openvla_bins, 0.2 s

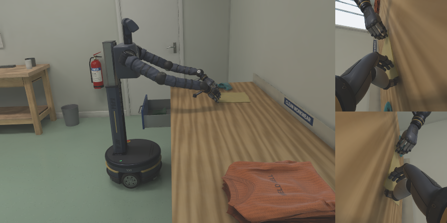R 390 -89 2166, 67 69 27, 11 -45 89, 36, tips 15 22 124, 21 72 125, 4 73 126, -13 73 122, -28 75 109. L 410 -171 2387, 67 72 20, -4 -23 97, 36, tips 14 -21 124, 21 -72 125, 4 -72 125, -13 -73 122, -27 -75 109. Base. Camera 1490, -4 -94 -34

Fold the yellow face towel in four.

128 128 129 128 128 128 80 128 133 128 128 125 127 128 127 128 128 122 128 128 123 128 128 129 128 128 128 128 80 128 122 127 128 131 128 128 130 128 128 133 128 128 132 128 128 128 128
